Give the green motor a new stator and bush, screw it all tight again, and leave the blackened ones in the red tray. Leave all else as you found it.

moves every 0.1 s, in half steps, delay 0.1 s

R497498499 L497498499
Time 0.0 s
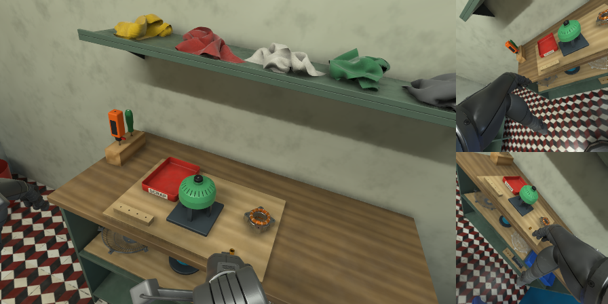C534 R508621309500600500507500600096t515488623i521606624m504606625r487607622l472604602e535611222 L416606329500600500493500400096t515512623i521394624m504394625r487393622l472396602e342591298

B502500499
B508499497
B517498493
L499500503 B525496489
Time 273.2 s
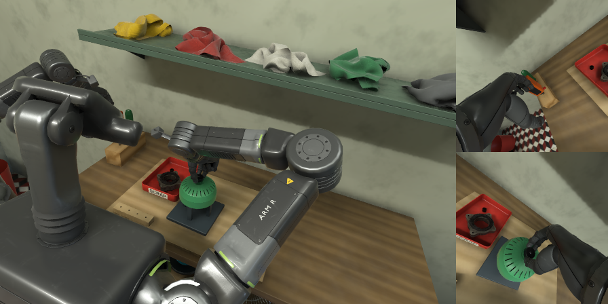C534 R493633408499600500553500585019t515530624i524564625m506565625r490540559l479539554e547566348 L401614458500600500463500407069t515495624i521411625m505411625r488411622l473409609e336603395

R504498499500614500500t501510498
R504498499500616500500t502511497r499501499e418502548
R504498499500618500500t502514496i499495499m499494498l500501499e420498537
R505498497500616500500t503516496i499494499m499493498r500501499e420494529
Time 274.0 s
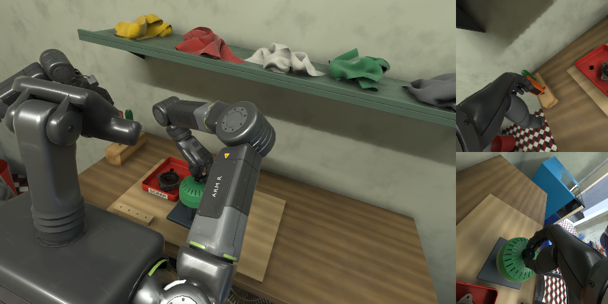C534 R493633409500600500582500443020t515529624i524563625m506564625r490542556l478542551e518565364 L401614458500600500463500407069t515495624i521411625m505411625r488411622l473409609e336603395

R504496497502536500500t502506499i500500499m500499500r500500501l500500501e449474492
R504498497502512502500t502505499r500500502l501499502
Rr500499503l501499503
Rt502507499i500499500m500498499
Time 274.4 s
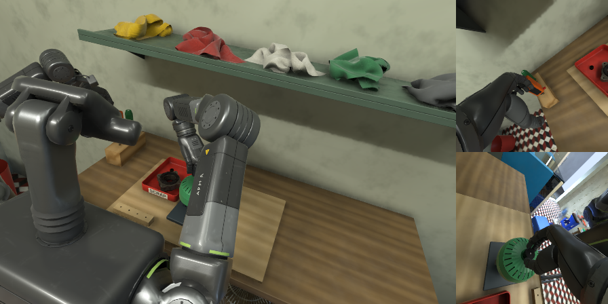C534 R493632409500600500562500421021t515528624i524563625m506565626r490542557l478541552e509561363 L401614458500600500463500407069t515495624i521411625m505411625r488411622l473409609e336603395

R502498498500496500500t502508498i500499500m500497498l500500501
R502498498500462500500t501503499m500499499r500500499l500500499e516504501
R502500498500418500500t500499500i500501500m500500501e549514500
R502498498500392500500t499498500m500501501r500501499e559506490
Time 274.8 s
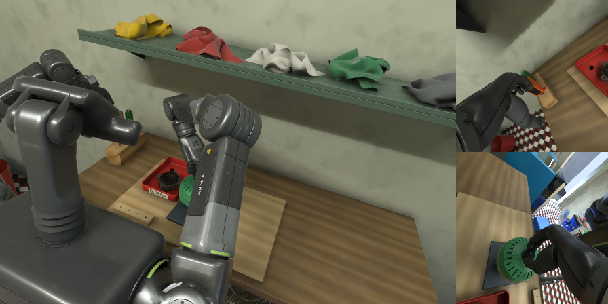C534 R493633409500600500575500433021t516528624i524563625m506565625r490542559l478541553e514561362 L401614458500600500463500407069t515495624i521411625m505411625r488411622l473409609e336603395

R501498496500386500500t498498500i500502500m500502500
R499496496502384500500t499498500i500503500m500503500
R497498496502384500500i500502500m500503500e559480459
R497498496500384500500
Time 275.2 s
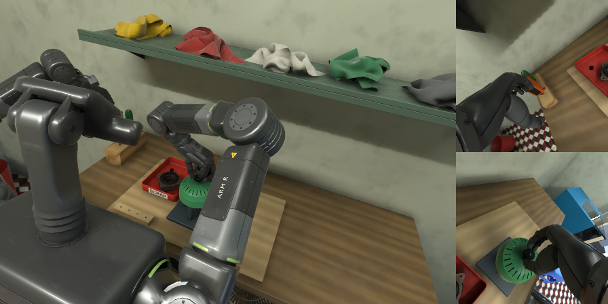C534 R493633409500600500600500498026t515525624i524565625m506567626r490542558l478541553e522559358 L401614458500600500463500407069t515495624i521411625m505411625r488411622l473409609e336603395

R499498496500384500500i500501500m500502500r500499502l500500502e580496451
R501498496500384500500i500502501r500500503l500499504
R501498494500384500500r499501504
R501498494500386500500r500500503l501499504e601542444
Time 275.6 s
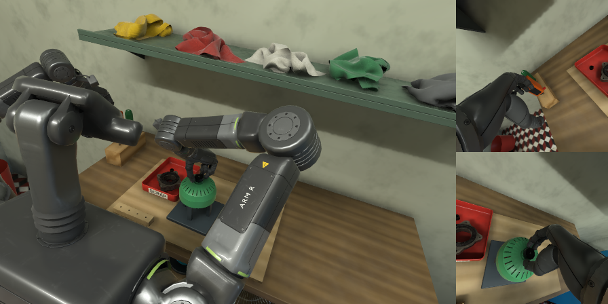C534 R493632409500600500568500573029t515524624i524567625m506569626r490542560l478540555e539559348 L401614458500600500463500407069t515495624i521411625m505411625r488411622l473409609e336603395

R503498495500386500500i500501500r500500502
R504498497500392502500r500500502l500500502e580556451
R504498497500404502500r500500502
R502498500502412502500t500504500i500495500m500495500r500498503l500500501
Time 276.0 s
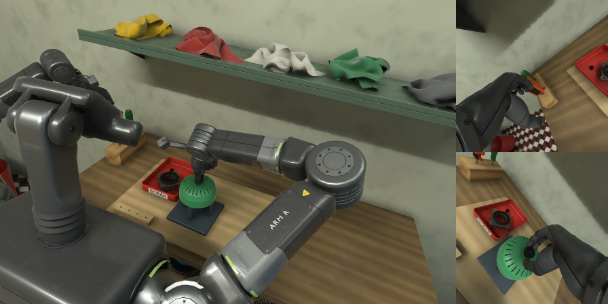C534 R493633408501600500493500600030t515524624i524569626m506570626r490542563l479539558e558569338 L401614458500600500463500407069t515495624i521411625m505411625r488411622l473409609e336603395

R502498500500414502500t500505499i500497499m500497499r500498502
R504498499500414500500t501514497i499493498m500493497r500499499l501500499e532592516
R504498497500450500500t502522493i498489496m500490495r500500497l501500497e522574516
R503500495500518500500t502524491i498488496m500488495r500500497
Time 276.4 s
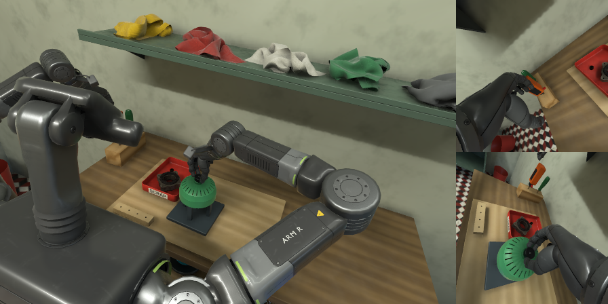C534 R493632408500600500436500577021t515529624i524565625m506566625r490540566l479539559e566583336 L401614458500600500463500407069t515495624i521411625m505411625r488411622l473409609e336603395

R499500496500568500500r500500497l501500497
R500498498502588500500i498487496m499487495r500500497
R500498498500592500500t501520493i499489497m499488496r500500497l500500498e462438516
R502498500500598500500r500500497l500500498e444430528
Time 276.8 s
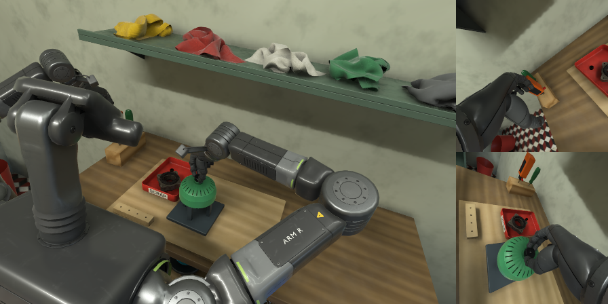C534 R493632408500600500464500593018t516532623i523564624m506566625r490540562l479539555e565581337 L401614458500600500463500407069t515495624i521411625m505411625r488411622l473409609e336603395

R502500500500606500500t500514495i499492498m500490497l500501498
R502500500500614500500t499512496i499494498m501492497r500501497l500501498e412442557
R502498500500616500500t499511497l500501498
R504498499500616500500t500514496e400464559
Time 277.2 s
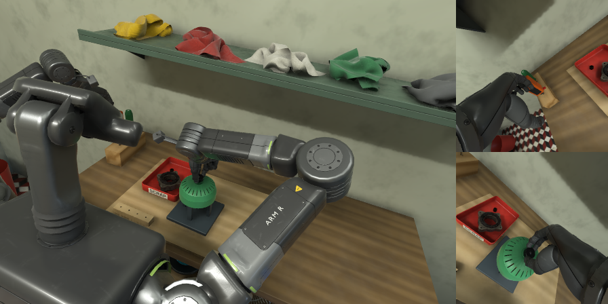C534 R492632408499600500546500589019t516530623i524564624m506566625r490541558l479540552e546565348 L401614458500600500463500407069t515495624i521411625m505411625r488411622l473409609e336603395

R504500499500616500500t500511497i499496499m499494498r500501499l500501499
R504498499500616500500t500513496
R504498499500616500500t501517495i499494499m499492498r499501499e418504548
R505500497500616500500t501520493i498493498m500491497r499501499e419498535
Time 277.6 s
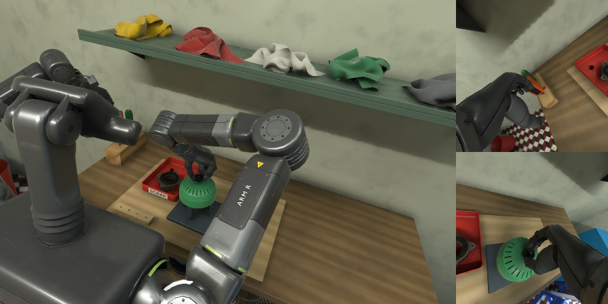C534 R493632409499600500594501535019t515530624i524563624m506565625r490542557l478541551e532563357 L401614458500600500463500407069t515495624i521411625m505411625r488411622l473409609e336603395

R505500497500616500500t502521493i498492498m500490496e422494526
R505498497500608500500t502519494i499494498m500492497
R505498497500592500500t501518494
R505500495498582500500t501516495i499495498m500493497e453496510
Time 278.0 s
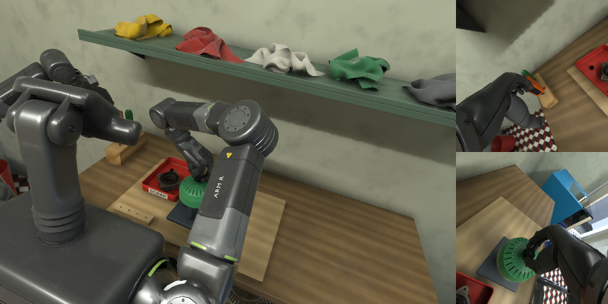C534 R493632409500600501590500456019t515530624i523563625m506565625r490542556l478542551e518563363 L401614458500600500463500407069t515495624i521411625m505411625r488411622l473409609e336603395

R503500495500542500500t501509498i499497500m500496499e445472493
R501498496502470502500t501502500i500501500m500500501e494484491
R501498496500410502500t501500500i500501500m500501500e543502491
R502500498500386502500t499499500i500502500m500502500
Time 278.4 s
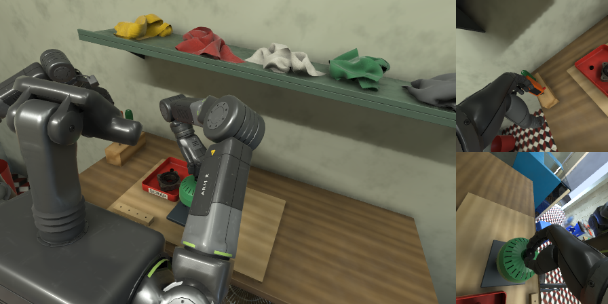C534 R493632409501600500576500435020t516528624i523563625m506565625r490542556l478542551e513561362 L401614458500600500463500407069t515495624i521411625m505411625r488411622l473409609e336603395

R502500498500382500500t498499500i500502500m500503500
R499498496500382500500t498499499i500503500
R499496496502380500500e566482456
R499496496502382500500i500501500
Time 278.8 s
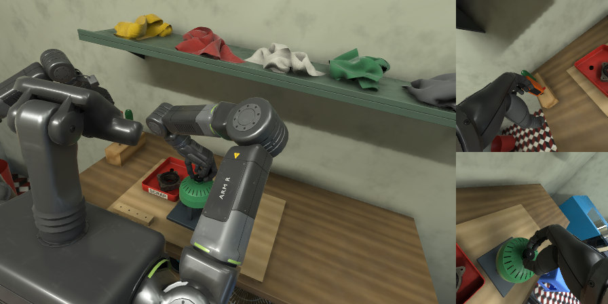C534 R493633409500600500600500510026t516525624i524566625m506568625r490542556l478542551e524559357 L401614458500600500463500407069t515495624i521411625m505411625r488411622l473409609e336603395

R499496496500384500500
R499500496500382500500e599522445
R501498496500384502500i500501500r500499502l500499501
R501496494500384502500t500499501m500501500r500500503e597548443
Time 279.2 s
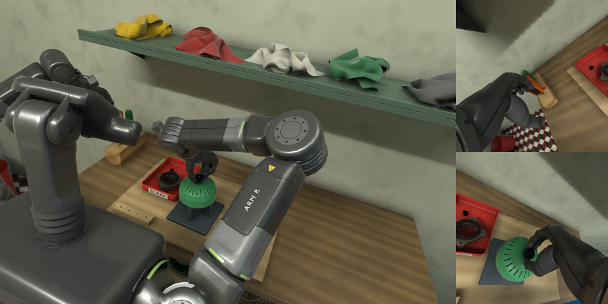C534 R493633408500600500558500581026t515526623i523567625m506568625r490542556l478542551e542560347 L401614458500600500463500407069t515495624i521411625m505411625r488411622l473409609e336603395

R501496496502390502500r500500503l500499501
R501496496502398502500i500501501r500500504l501499505
R502498498502408502500t500501500m500498500r500498507l501499508e550556475
R502498500502412502500m500499500l501499506
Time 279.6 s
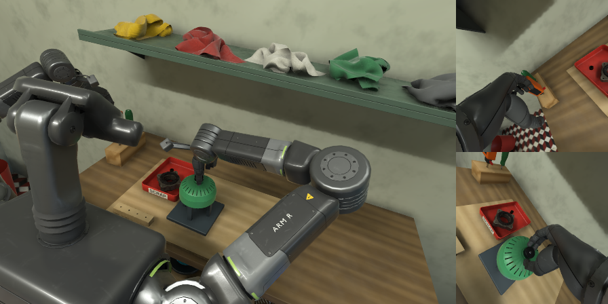C534 R493633408500600500484500599029t515525624i524569625m506569625r490542560l478540553e560571337 L401614458500600500463500407069t515495624i521411625m505411625r488411622l473409609e336603395

R502498498502414500500t501510498i500496499m500495498r500499503l500500502e534582507
R504498497500422500500t502520495i499491498m500491497r500501498l500500498e529594521
R505500497500450502500t500498501i500497500m500501501r500500501l500500501
Rt499504499i500497499m500497499r500500501l501500500
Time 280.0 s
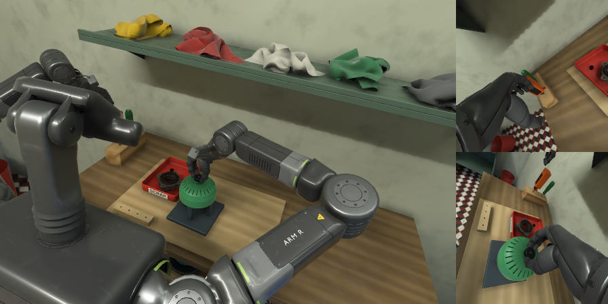C534 R493632408500600500431500573021t516530623i524566625m506566624r490540565l478539558e567586337 L401614458500600500463500407069t515495624i521411625m505411625r488411622l473409609e336603395

R502498498t499515495i499492497m500492497r500500499l501500499
Rt501526491i498487496m500487495r500500497l501500497
Rt502524491r500500497
Rt502525491i498487496m500487495r500500497l501500497
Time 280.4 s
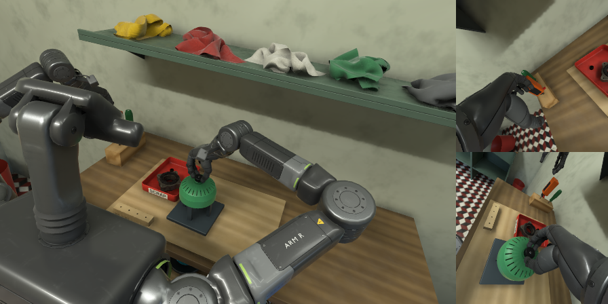C534 R493632408499600500425499566019t515531623i524565625m506565624r490540564l479539557e567589338 L401614458500600500463500407069t515495624i521411625m505411625r488411622l473409609e336604395

Rt501516495i499491498m500491497r500500497
R501498496t501515495m499492497l500500498
Rt501514496i499492498r500501497l500500498
Rt501512497i499493498m500493498l500501498
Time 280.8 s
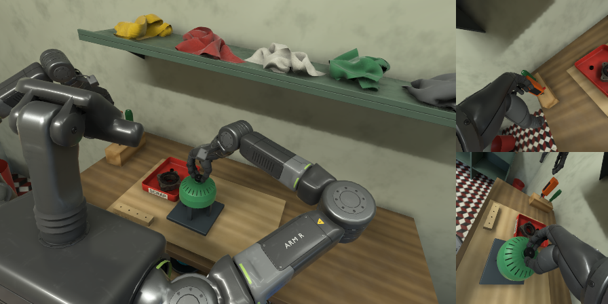C534 R493632408499600501425499566019t515531624i524565625m506565625r490540560l479539554e567589338 L401614458500600500463500407069t515495624i521411625m505411625r488411622l473409609e336604395

Rt501510497i499494498m500494498r500501497l500501498
hold
Rr500501498l500501499
R502498498500522500500t501509497
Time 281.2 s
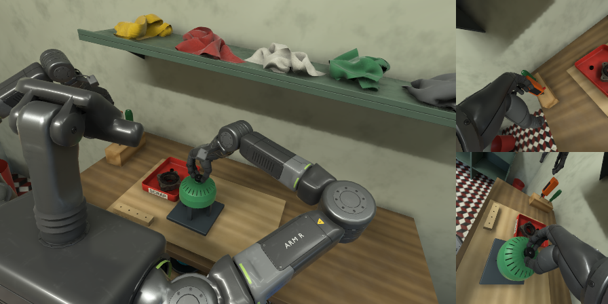C534 R493632408499600500425499566020t515530624i524565625m506566625r490541557l479540552e567589338 L401614458500600500463500407069t515495624i521411625m505411625r488411622l473409609e336604395

R502498498500556498500t501513496i498492498m500493497r500502499l500501499e493456487
R501498496500582500500t502519494i498490497m500490496
R501498496500590500500t502524491i498487496m500488495e470434502
R502498498500592500500m500487495e456430515
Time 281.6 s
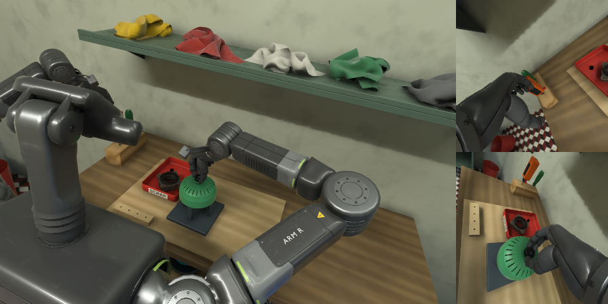C534 R493632408500600500458500591019t515531623i524566625m506566625r490543556l478542551e566582336 L401614458500600500463500407069t515495624i521411625m505411625r488411622l473409609e336603395

R502498500500598500500t503522492e439426529
R500498500500608500500t503521492m499488495
R502498500500614500500t502514496i498491498m499492498r499500500e407442556
R502498500500616500500t501511497i498493498m500494498
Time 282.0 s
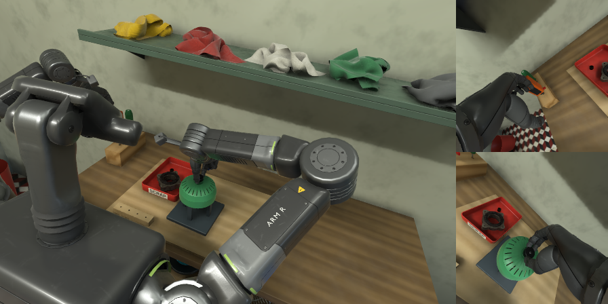C534 R493632408499600500529500596019t516531624i524565625m506565624r490543556l478542551e554568341 L401614458500600500463500407069t515495624i521411625m505411625r488411622l473409609e336603395

R504498499500616500500t500510497i499494498m500496498e400466557
R504498499500616500500
R504498499500614498500t500510497i499496499m500498499
R504498499500616500500t501515496i499495499m500496499e420506547
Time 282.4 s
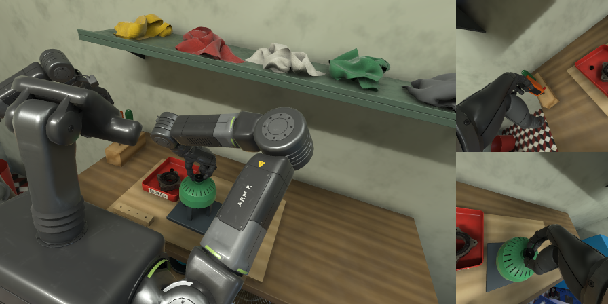C534 R493632409499600500590500543020t515529624i524564625m506564624r490543556l478542551e535561353 L401614458500600500463500407069t515495624i521411625m505411625r488411622l473409609e336603395

R506498499500616500500t502522493i498492498m500493498
R506498499500616500500t503524492i498491498m500491497e439514533
R505498497500608500500t504523492
R505498497500590500500t505520494i499493498m500493497
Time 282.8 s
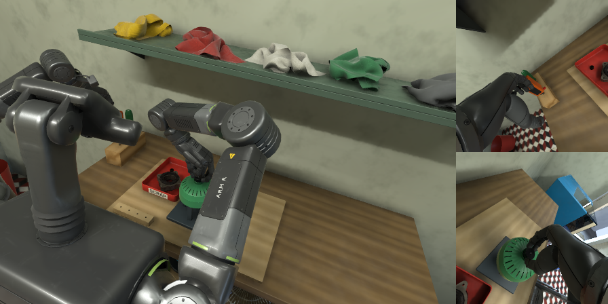C534 R493632409500600501593500463019t513529624i523563625m506564625r490543556l478542551e520563362 L401614458500600500463500407069t515495624i521411625m505411625r488411622l473409609e336603395

R507500493498578502500t505517495i499495498m499493497e452490506
R505498493498562502500t505512497i500499499m499495498e433466491
R503496495502534502500t506511497i500501500m500497499
R504498497502512502500i500501500m500497499
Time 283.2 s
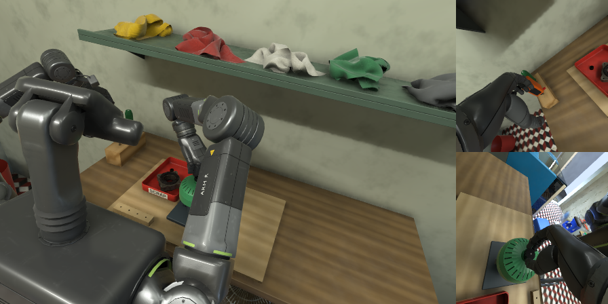C534 R493632409501600500563499423020t512528624i523562624m506565625r490543556l478542551e511561363 L401614458500600500463500407069t515495624i521411625m505411625r488411622l473409609e336603395

Rt506513497i499498500m500495498
Rt506517495i499496499m499493497
R502498498t506519494i499495498m499492497
Rt507520494i499494498m499491497
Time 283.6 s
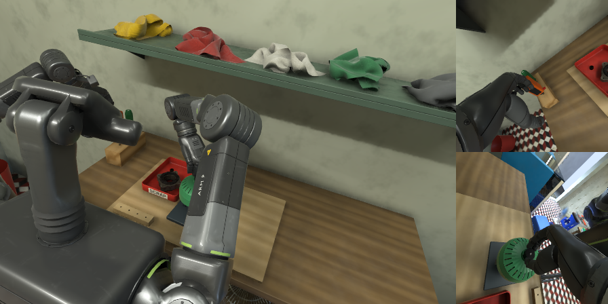C534 R493632409500600500561500421020t513529624i523563625m506565625r490543556l478542551e509561363 L401614458500600500463500407069t515495624i521411625m505411625r488411622l473409609e336603395

Rm500491497
Ri499494499
R502498498
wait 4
R503500495500454500500t503510497i500497499m500495498e527508501
R503500495500408500500t500499500i500499500m500499500e557514498
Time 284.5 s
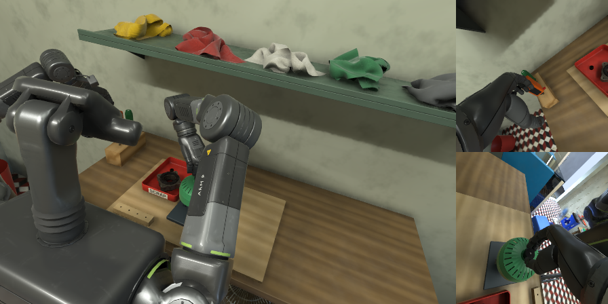C534 R493632409500600500562500421019t514530624i523563625m506565625r490543556l478542551e509561363 L401614458500600500463500407069t515495624i521411625m505411625r488411622l473409609e336603395

R504498497500386500500i500501500m500501500
R502498498502384500500t497499500i500502500m500503500e541476469
R499498494500382500500t497499500i500503500m500504500
R498496492500382500500t497500499i500504500m500504500
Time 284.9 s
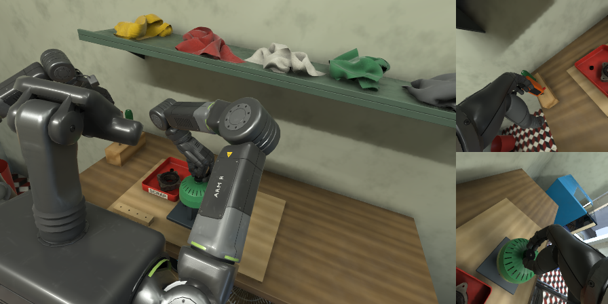C534 R493633409500600501598500482024t517526624i523564625m506566625r490543556l478542551e520560359 L401614458500600500463500407069t515495624i521411625m505411625r488411622l473409609e336603395

R499496494500384500500t499499499m500502500
R501498496500384500500t499500499i500501500
R499500496502386500500i500501500r500499502l500499501
R499498496502384500500t500499500i500501500r500498504l500499504e599534447
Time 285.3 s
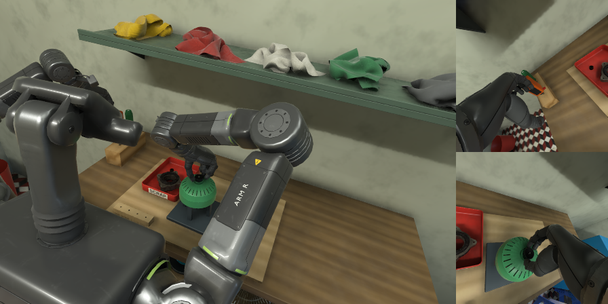C534 R493632408500600500579500561028t514525623i523567625m506569625r490543556l478542551e535558350 L401614458500600500463500407069t515495624i521411625m505411625r488411622l473409609e336603395

R501498496500384500500t501499501r501497505l501498506
R501498496500388502500i500501500r500499506e591554446
R503498495500396502500l500500502
R503496495500406502500r500501503l500500502
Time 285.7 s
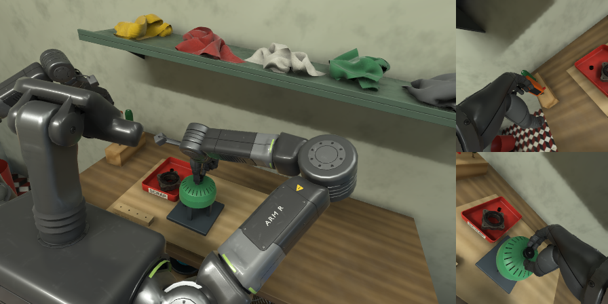C534 R493633408500600500509500600030t515524624i524568625m506569625r490540562l478539556e555567339 L401614458500600500463500407069t515495624i521411625m505411625r488411622l473409609e336603395

R502498498500410502500t500505500i500496500m500496500r500500503l501500503
R502498500500414502500
R502498500502416500500i500499500m500501500e528590517
R501498496502438500500t501503499i500499499m500500499
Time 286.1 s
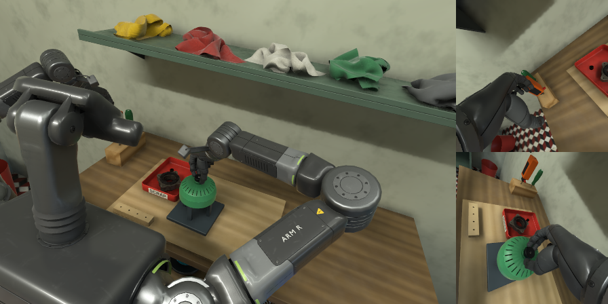C534 R493632408500600500446500584024t515528624i524567625m506567625r490541566l479539559e565580335 L401614458500600500463500407069t515495624i521411625m505411625r488411622l473409609e336603395

R503500495500470500500t501512496i499495498m500495498r500500497l500500498
Rt502522492i499488497m500488496
Rm499488496r500500497l501500497
Rt501520493m499488496r500500497
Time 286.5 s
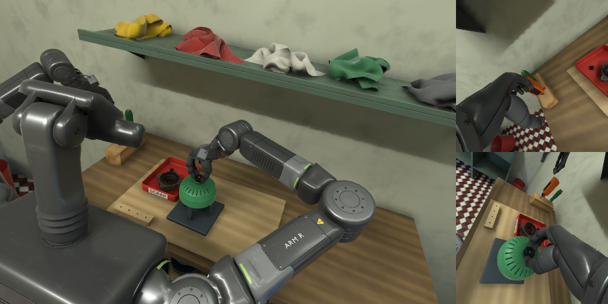C534 R493633408500600500425500566019t516532623i524565624m506567624r490541564l479539558e567589338 L401614458500600500463500407069t515495624i521411625m505411625r488411622l473409609e336604396

R502498498500512500500t502521493i498489497m499488496l501501498
R502498498500544500500t502523492m500487496r500500497l500500498
R502498498500572500500t502522492l500500498e489446486
R502498498500588500500t503521493m500487495r500501497l500500498
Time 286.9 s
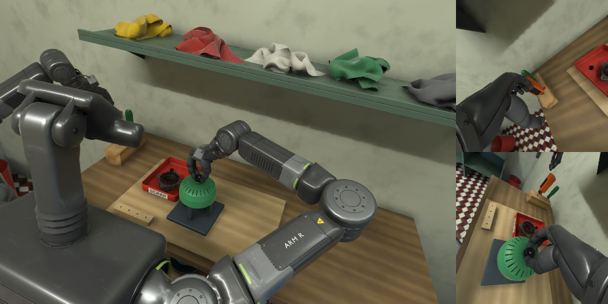C534 R493632408500600500434500575018t514532623i524564625m506567625r490540561l479540555e567587337 L401614458500600500463500407069t515495624i521411625m505411625r488411622l473409609e336604396

R502498500500592500500t505518495i498492498m500488496l500501498
R504498499500588500500t508514496i498494498m499490496r500501497l500501498e451434520
R504498499500490500500t511511497i498497499m499492497l500501498e505506497
Rt513511497r500501498
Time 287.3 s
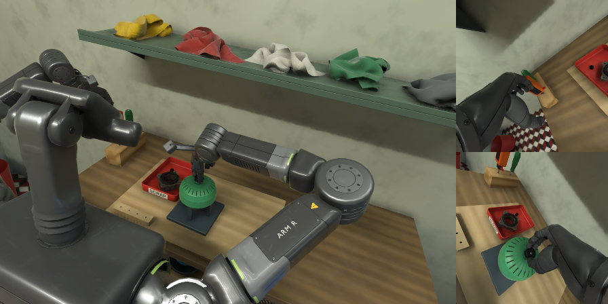C534 R492632408499600500489500599017t507532623i525562625m507567625r490541558l479541552e561574338 L401614458500600500463500407069t515495624i521411625m505411625r488411622l473409609e336603395

Rt512512497l500501499
R502498498t508512497i498495499r499502499
hold
Rt505509498i498495499m500493498
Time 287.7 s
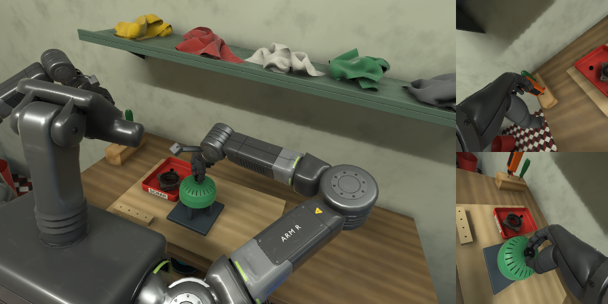C534 R493632408499600500470500595019t514532624i524564625m506567625r490543556l478542551e564578337 L401614458500600500463500407069t515495624i521411625m505411625r488411622l473409609e336604396

R502500498500500500500t502504499i500499499m500498499r500499500
Rt500500499i500501500m500501500r501499500
Rt500499500i500502500m500501500
Rt501499500i500503500m500502500
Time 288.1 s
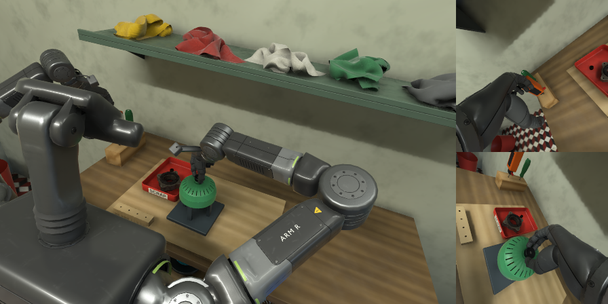C534 R493633408500600500470500595021t513530623i525565625m506568625r490542556l478542551e564578337 L401614458500600500463500407069t515495624i521411625m505411625r488411622l473409609e336604395

Rt501498500i500503500m500502500
Rt501494500i500505500m500505500r500500501l500499501
Rt501494500m500503500r499499502l500500503
Ri499503500r499498506l500499504
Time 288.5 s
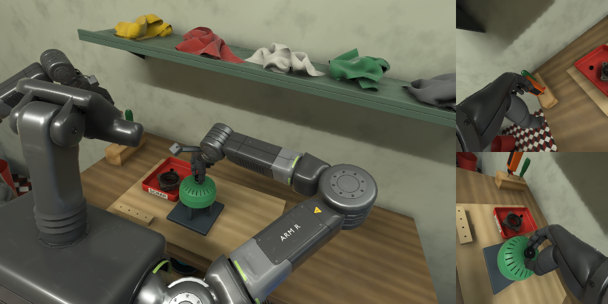C534 R493633408500600500470500595030t514526624i525570625m506572625r491542556l478541551e564579337 L401614458500600500463500407069t515495624i521411625m505411625r488411622l473409609e336604395

Rt500497500r500499504l501497504
R502494498m501500500r500498504l501498505
R502474498t500499501r500500505
R501452496t500497501i500503500m500503500
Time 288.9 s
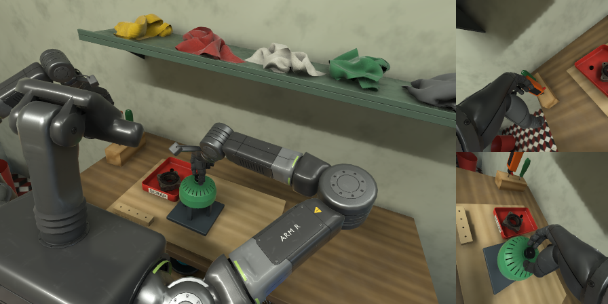C534 R493632408500600500470500595035t515522624i524572625m506572625r490540562l479539557e564578337 L401614458500600500463500407069t515495624i521411625m505411625r488411622l473409609e336604395

R509448492500506500500t501492500i500508500m500508500r500500502l500500502
R520458486500512500500t501487500i500513500m500513500r500500501
R546470474500524500500t500486500i500514500m500514500r500500501
R571480459500536500500t500490500m500509500e524488438
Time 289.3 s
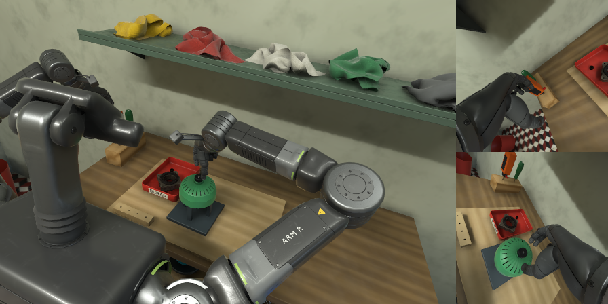C534 R495623406500600500476500597056t515512624i524583625m506583625r490540566l478539560e564575334 L401614458500600500463500407069t515495624i521411625m505411625r488411622l473409609e336604395

R591478447500548500500
R600470441500556498500
R600470441500558498500
R593472446500552498500e518504429
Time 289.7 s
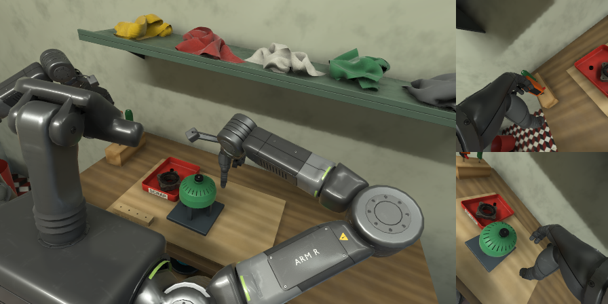C534 R514618396500600500511500599069t515505624i524589625m506589625r490540566l478539560e570574319 L401614458500600500463500407069t515495624i521411625m505411625r488411622l473409609e336603395

R577478458500540498500e513504442
R555484468498528498500
R529490482
R511496492500506500500
